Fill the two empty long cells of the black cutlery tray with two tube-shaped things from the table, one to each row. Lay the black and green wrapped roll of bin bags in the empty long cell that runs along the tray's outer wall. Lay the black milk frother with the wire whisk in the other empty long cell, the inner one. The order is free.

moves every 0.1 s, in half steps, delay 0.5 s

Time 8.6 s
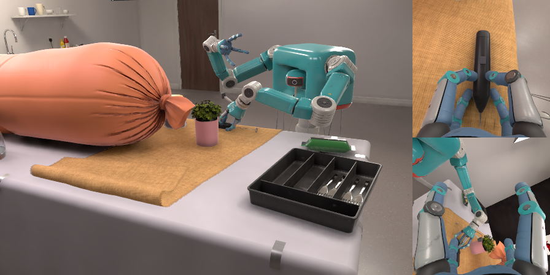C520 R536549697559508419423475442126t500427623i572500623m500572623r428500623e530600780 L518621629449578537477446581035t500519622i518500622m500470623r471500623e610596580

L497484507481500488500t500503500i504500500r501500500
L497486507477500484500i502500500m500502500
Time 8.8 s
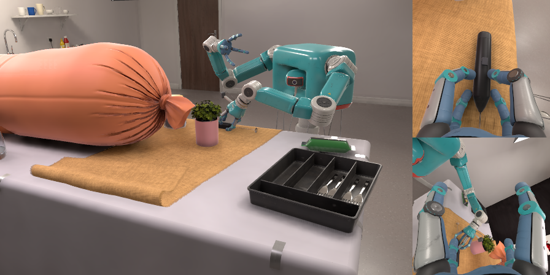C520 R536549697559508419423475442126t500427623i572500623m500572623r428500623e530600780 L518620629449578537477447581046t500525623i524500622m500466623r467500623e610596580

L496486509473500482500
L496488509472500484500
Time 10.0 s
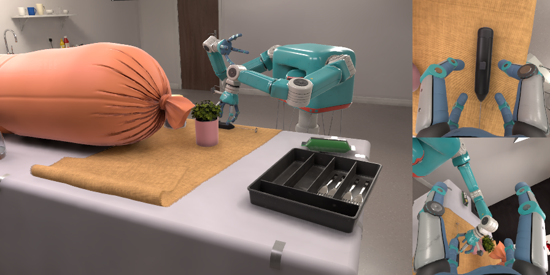C520 R536549697559508419423475442126t500427623i572500623m500572623r428500623e530600780 L516616631473596498468493594074t500543623i543500623m500456623r456500623e590579591

L491526505498508499500t500495500i495500500m500505500r505500500
L491530507498508499500t500495500m500505500r505500500
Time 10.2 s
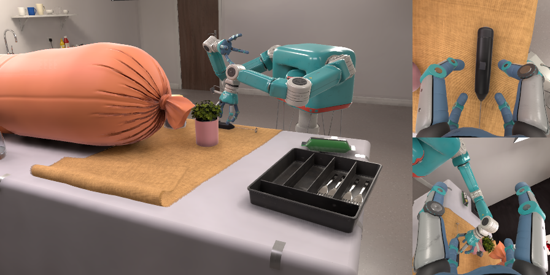C520 R536549697559508419423475442126t500427623i572500623m500572623r428500623e530600780 L516616631474596498468494594074t500543623i543500623m500456623r456500623e589579592

L491524505t500495500i495500500m500505500r505500500
L495520502500502500500t500495500i495500500m500505500r505500500
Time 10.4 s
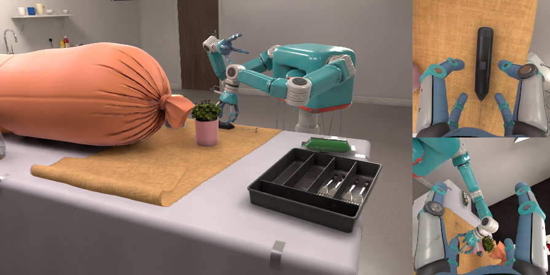C520 R536549697559508419423475442126t500427623i572500623m500572623r428500623e530600780 L516616631474596498468494594074t500543623i543500623m500456623r456500623e589579592

L497516501t500495500i495500500m500505500r505500500
L498512499t500495500i495500500m500505500r505500500
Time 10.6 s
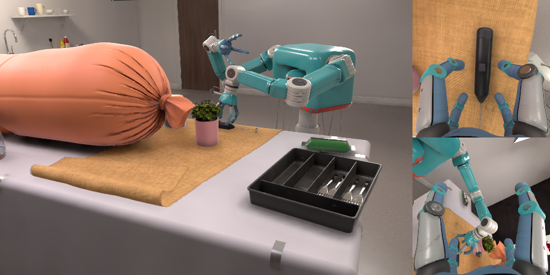C520 R536549697559508419423475442126t500427623i572500623m500572623r428500623e530600780 L516618632474597498470494595071t500542623i542500623m500457623r458500623e589579592

Lt500495500i495500500m500505500
L496510498499500502500t500495500i495500500m500505500r504500501
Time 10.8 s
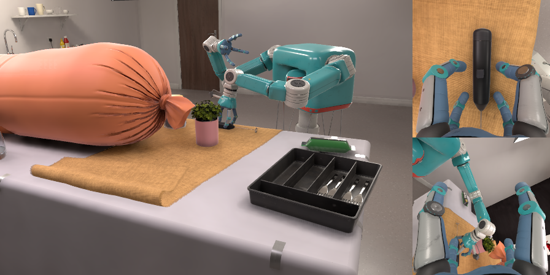C520 R536549697559508419423475442126t500427623i572500623m500572623r428500623e530600780 L514621632474597498472495596065t500539623i539500623m500460623r461500623e588581594

Lt500495500i495500500m500505500r499500501
Lt500495500i495500500m500505500
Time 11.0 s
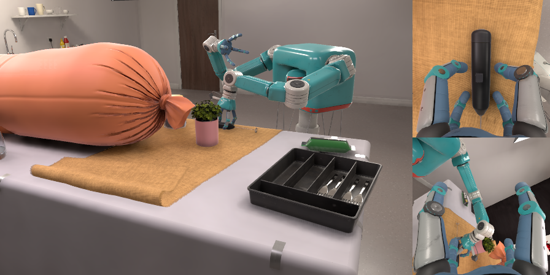C520 R537549697559508419423475442126t500427623i572500623m500572623r428500623e530600780 L514623632474597498473494596059t500536623i536500623m500463623r463500623e588581594

Lt500497500i499500500m500505500
Lt500500499i501500500m500505500
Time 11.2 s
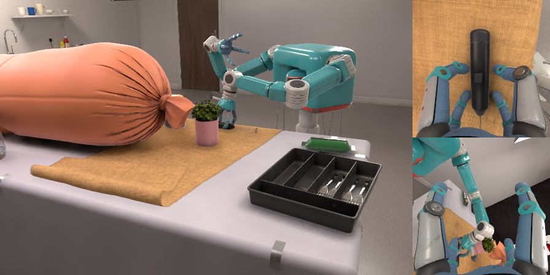C520 R537549697559508419423475442126t500427623i572500623m500572623r428500623e531600780 L514623633475597498473494596053t500532623i534500623m500466623r464500622e588582595

L499506497t500496499i495500499m500504499r503500501
L501494498t500492498i489500497m500509497r508500500
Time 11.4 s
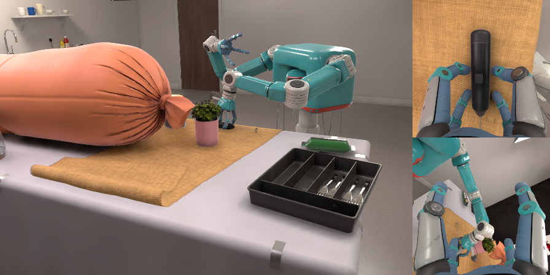C520 R537549697559508419423475442126t500427623i572500623m500572623r428500623e531600780 L514623633475597499473494596047t500529623i531500623m500469623r465500622e588582595

L504476500t500488496i484500495m500513495r514500498
L509452499t500488496i485500495m500513495r513500497
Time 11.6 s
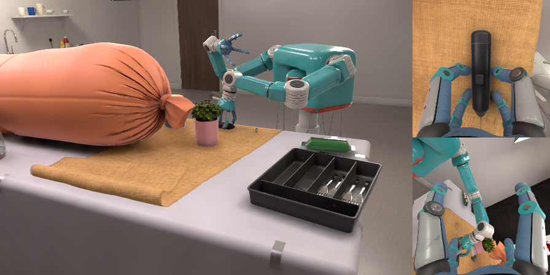C520 R537549697559508419423475442126t500427623i572500623m500572623r428500623e531600780 L514623633475597499473494596043t500528624i530500623m500471623r464500622e588582595

L514434502
L516428503e500474494
